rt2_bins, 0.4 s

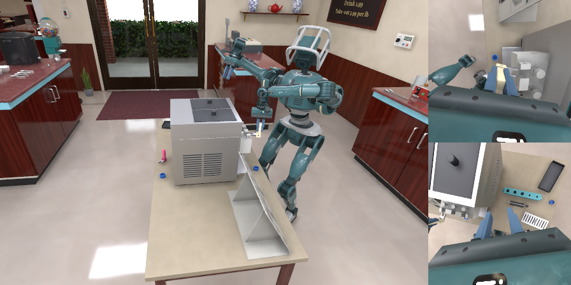R 400 -310 497, 41 -4 -91, -9 -100 0, 33. L 452 59 298, 11 12 -99, 71 -70 -1, 13. Base. Camera 1434 844 944, -55 -66 -52, -78 62 3

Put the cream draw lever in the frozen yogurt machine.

0 128 128 128 128 128 128 179 131 125 128 125 125 125 254 128 128 128
